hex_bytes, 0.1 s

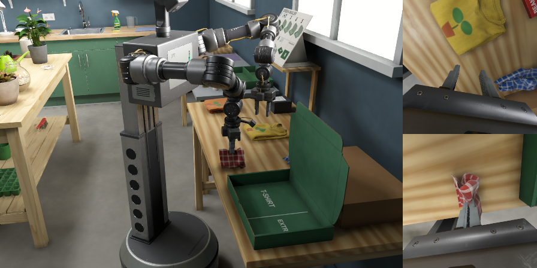R 115 746 1489, -1 100 7, 14 7 -99, 3. L 284 676 1748, 0 100 0, 85 0 -52, 45. Base. Camera 1658, -1 41 91, 100 2 0

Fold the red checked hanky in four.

80285682B8147FF800FD9800800800800800800967800800800
